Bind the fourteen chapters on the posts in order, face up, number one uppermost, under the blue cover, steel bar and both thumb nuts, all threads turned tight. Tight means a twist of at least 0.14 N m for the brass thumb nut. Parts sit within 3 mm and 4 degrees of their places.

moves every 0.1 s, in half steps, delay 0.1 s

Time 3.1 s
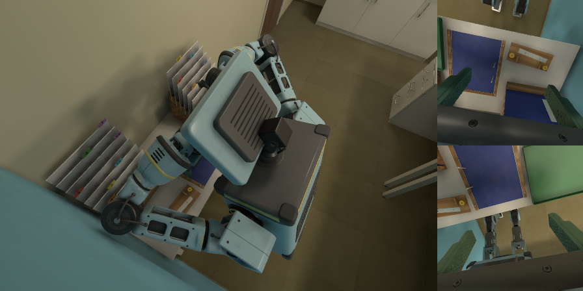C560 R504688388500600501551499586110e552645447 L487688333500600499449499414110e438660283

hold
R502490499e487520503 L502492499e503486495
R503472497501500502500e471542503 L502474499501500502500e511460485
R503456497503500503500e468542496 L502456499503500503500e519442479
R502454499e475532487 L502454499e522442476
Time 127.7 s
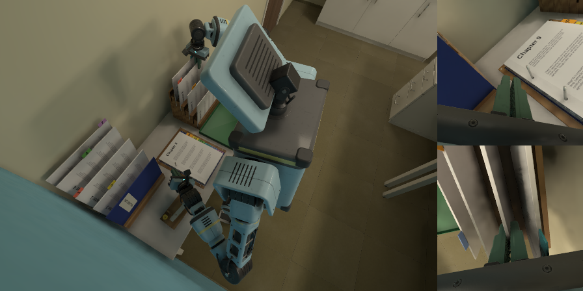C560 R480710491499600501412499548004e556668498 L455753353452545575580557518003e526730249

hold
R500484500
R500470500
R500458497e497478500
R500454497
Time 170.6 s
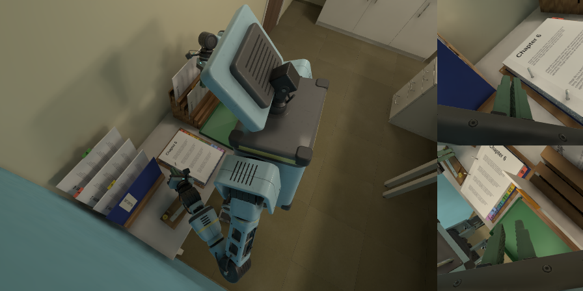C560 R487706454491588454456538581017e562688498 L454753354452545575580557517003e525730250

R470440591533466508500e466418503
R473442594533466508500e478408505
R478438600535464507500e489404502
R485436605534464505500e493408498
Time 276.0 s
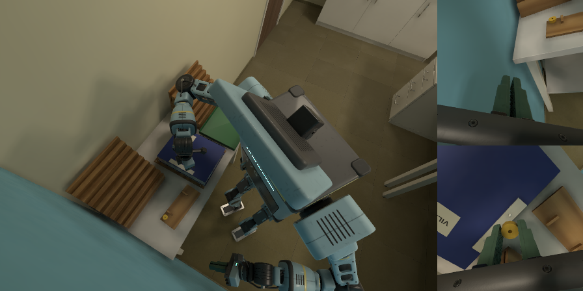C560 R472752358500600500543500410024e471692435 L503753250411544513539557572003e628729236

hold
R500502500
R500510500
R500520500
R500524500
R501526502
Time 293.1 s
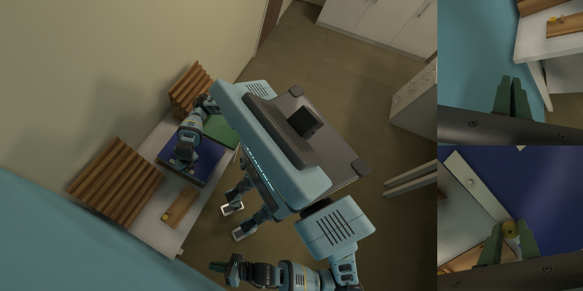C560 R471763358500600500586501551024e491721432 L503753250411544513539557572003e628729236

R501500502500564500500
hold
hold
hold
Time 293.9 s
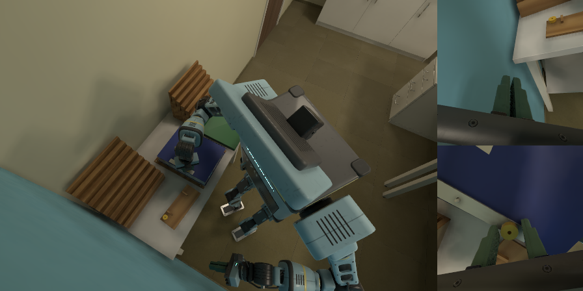C560 R472763359500600500588500547033e490721432 L503753250411544513539557572003e628729236

R499500498500390500500
R500500500500392500500
R500500500500392500500
R500500500499390498500
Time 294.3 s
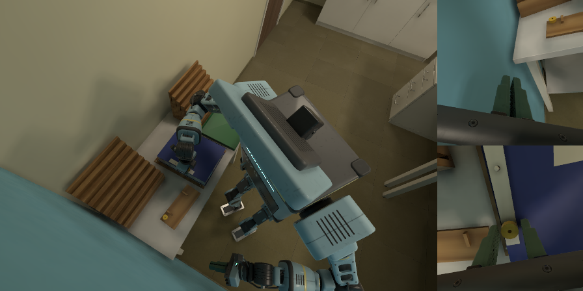C560 R472763359499600500525500597033e485714434 L503753250411544513539557572003e628729236

R500500500500392500500
R500500500500390500500
R499500498500390500500
R499500498500392500500
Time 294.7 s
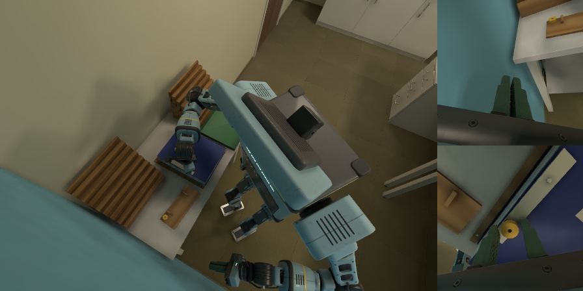C560 R472763359500600500445500583033e481709435 L503753250411544513539557572003e628729236

R500500500500392500500
R500498500500390500500
R500498500500390500500
R500500500500390500500
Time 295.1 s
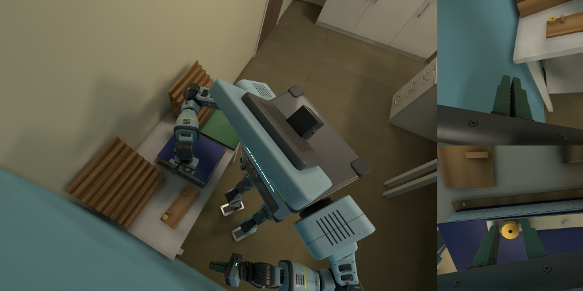C560 R472763358500600499401500516033e478705435 L503753250411544513539557572003e628729236

R500500500500390500500
R500500500500392500500
R500500500500392500500e486478499
R500500500500392500500
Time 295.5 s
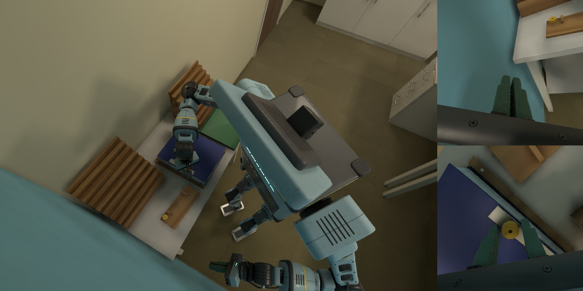C560 R472763359500600500421500438033e475701435 L503753250411544513539557572003e628729236

R498500501500390500500
R500500500500390500500
R500500500500392500500
R500500500500392500500
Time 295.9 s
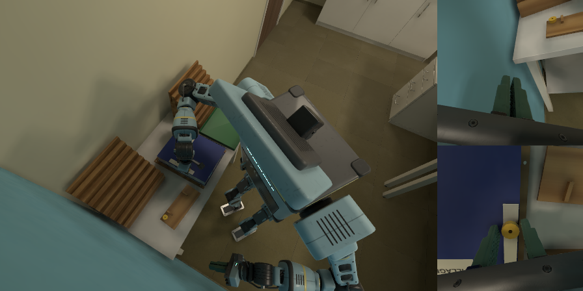C560 R472763359500600500483500401033e474698435 L503753250411544513539557572003e628729236

R499500498500390500500
R500500500500390500500
R500500500500392500500
R500498500500408500483
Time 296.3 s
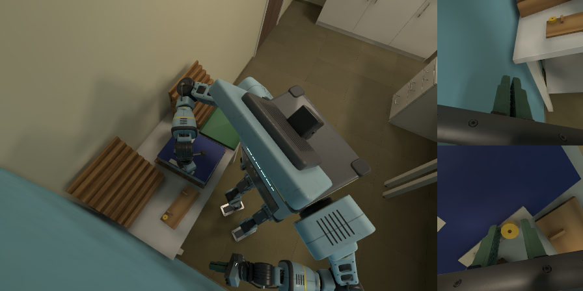C560 R472763359500600500569500428033e472695434 L503753250411544513539557572003e628729236

R500500500500484500500
R500500500500564500500
R500500500500602500500
R500500500498610501500
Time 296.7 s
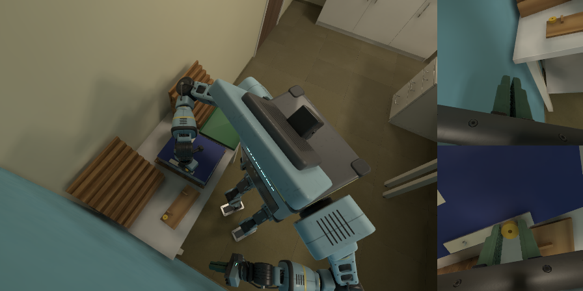C560 R472763359500600500565500424024e472696435 L503753250411544513539557572003e628729236

R500500500498610501500e505508503
R500500500500608500500
R500500500500610500500
R500500500500610500500
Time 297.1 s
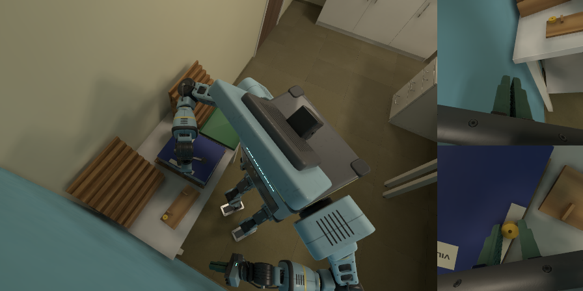C560 R472763359500600500487500401024e474699435 L503753250411544513539557572003e628729236

R500500500500608500500
R500500500500608500500
R500500500500610500500
R500500500500610500500
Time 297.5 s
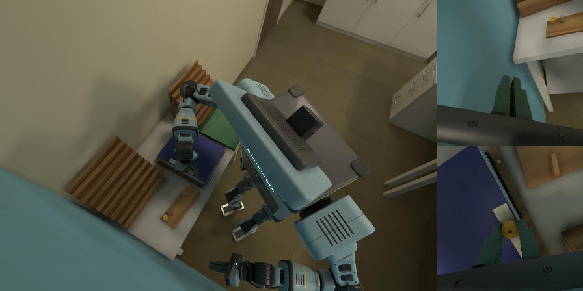C560 R472763359500600500418500442024e476703435 L503753250411544513539557572003e628729236

R500500500500610500500
R500500500500608500500e510510502
R500500500500608500500
R500500500500608500500
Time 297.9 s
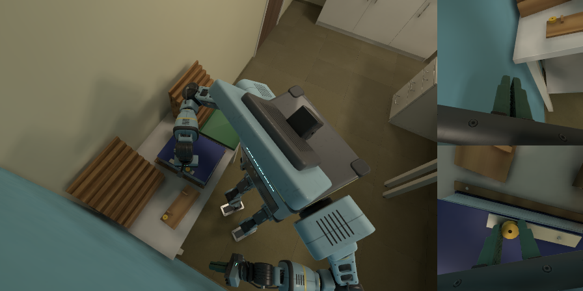C560 R472763359500600500402500521024e479706435 L503753250411544513539557572003e628729236

R501500502500610500500
R501500502500610500500
R501500502500610500500
R501500502500610500500
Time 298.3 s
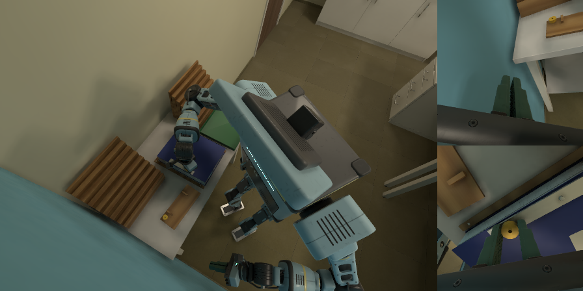C560 R472763359500600500450500587024e482710435 L503753250411544513539557572003e628729236

R501500502500608500500
R501500502500608500500e516520497
R501500502500610500500
R501500502500610500500
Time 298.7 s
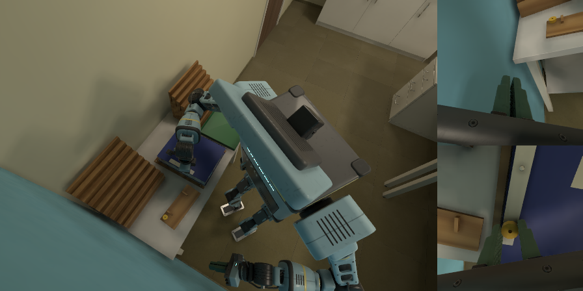C560 R472763359500600499530501595024e486715434 L503753250411544513539557572003e628729236

R501500502500608500500
R501500502502610499500
R501500502502610499500
R501500502500602500500e528532487
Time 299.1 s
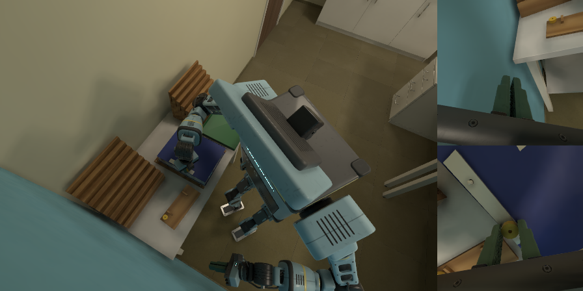C560 R471763358500600500591500542024e493723431 L503753250411544513539557572003e628729236

R501500502500562500500
hold
hold
hold
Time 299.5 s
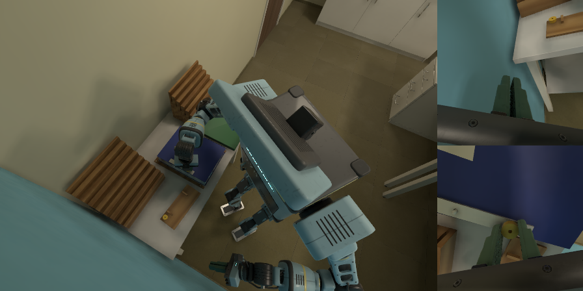C560 R471763358500600499600500505024e495726430 L503753250411544513539557572003e628729236

R500500500500500500500
hold
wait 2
R501500502500452500510
R501500502500406500509
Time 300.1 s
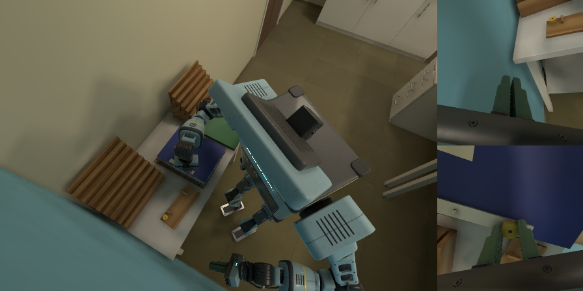C560 R471763358500600499600500509024e493724431 L503753250411544513539557572003e628729236

R501500502500392500500
R500498500500390500500
R500498497500390500500
R499500498500392500500
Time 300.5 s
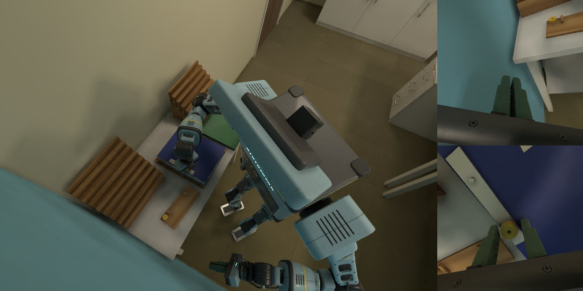C560 R472763359500600500562500579033e487717434 L503753250411544513539557572003e628729236

R500500500500390500500
R500500500500392500500
R500500500500392500500
R500500500500390500500
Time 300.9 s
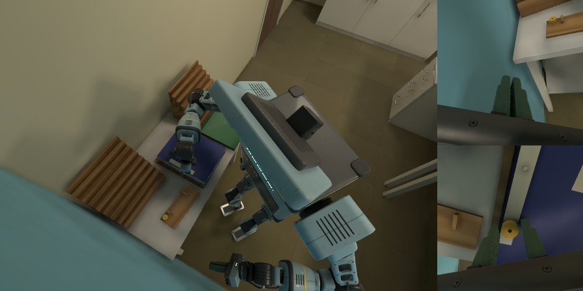C560 R472763359500600500494500600033e484713435 L503753250411544513539557572003e628729236

R500500500500390500500
R500500500500392500500
R500500500500392500500
R500500500500390500500
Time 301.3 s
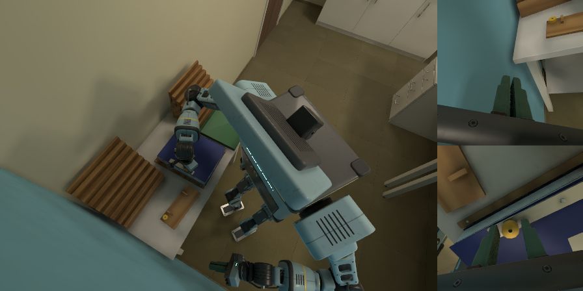C560 R472763359499600500416500554033e479707435 L503753250411544513539557572003e628729236

R500498500500392500500
R500498500502392499500
R499500498500390500500
R499500498500390500500e486478499
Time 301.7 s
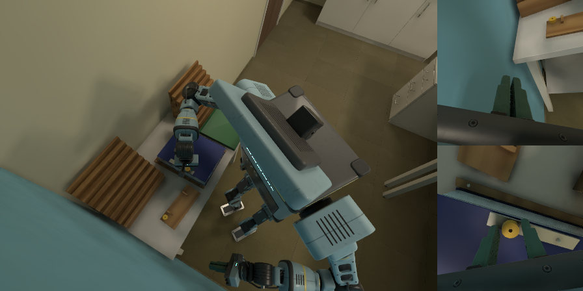C560 R472763359500600500403500475033e477703435 L503753250411544513539557572003e628729236

R500500500500392500500
R498500501500392500500
R501502502500390500500
R500500500500390500500
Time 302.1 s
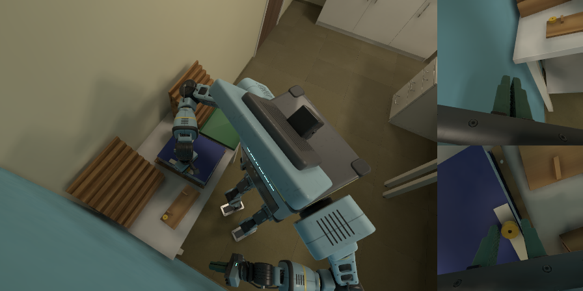C560 R472763359500600500453500411033e474699435 L503753250411544513539557572003e628729236

R500498500500392500500
R500500500500392500500
R500500500500390500500
R500500500500390500500
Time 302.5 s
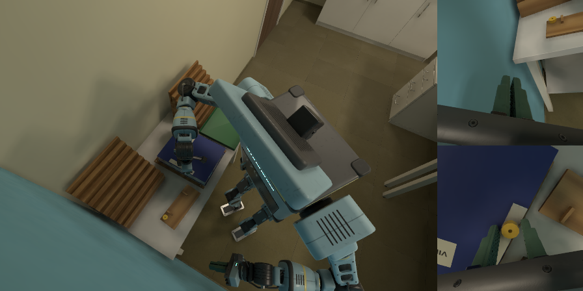C560 R472763359500600500533500406033e473696435 L503753250411544513539557572003e628729236

R500500500500390500500
R500500500500406500483
R500500500500482500500
R499500498500566500500
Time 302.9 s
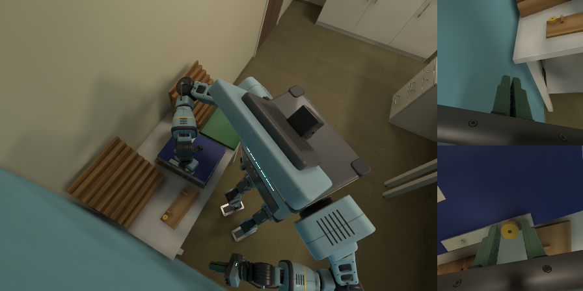C560 R472763359500600500586500449024e472695435 L503753250411544513539557572003e628729236

R500500500500602500500
R500500500500610500500e504508502
R500500500500610500492
R500500500500610500500
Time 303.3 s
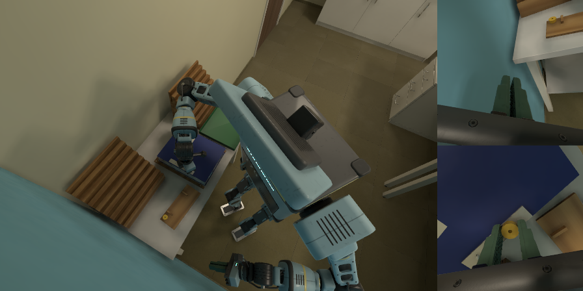C560 R472763359500600500528500404024e473697435 L503753250411544513539557572003e628729236

R500500500500610500500
R500500500500608500500
R500500500500610500500
R500500500500610500500
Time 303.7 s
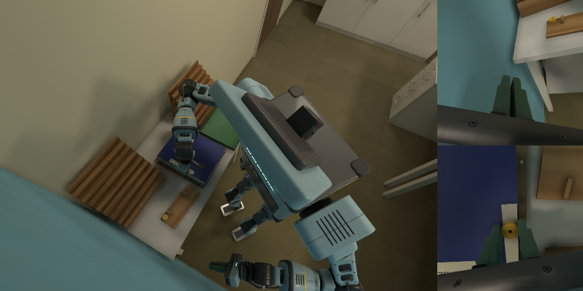C560 R472763359500600500448500414024e475700435 L503753250411544513539557572003e628729236

R500498500500608500500
R500498500500610500500
R500498500500610500500
R500498500500610500500e507510499
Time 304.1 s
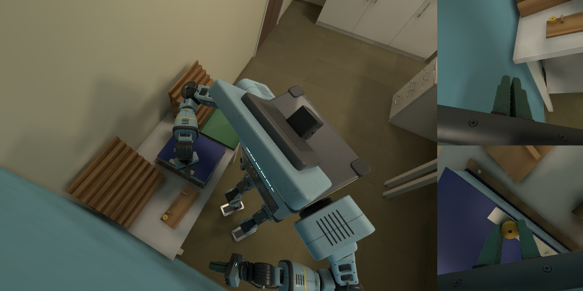C560 R472763359500600500402500480024e478704435 L503753250411544513539557572003e628729236

R500498500500610500500
R500498500500610500500
R501498502500608500500
R501498502500608500500
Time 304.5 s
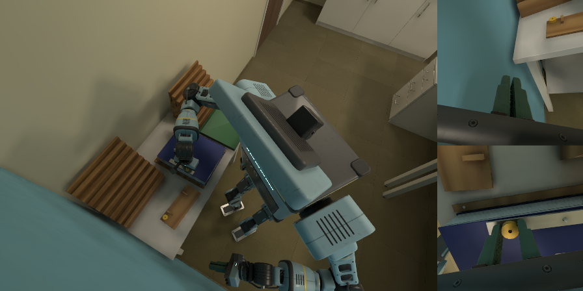C560 R472763359500600500420500559024e480708435 L503753250411544513539557572003e628729236

R501498502500608500500
R500500500500496500500
hold
hold
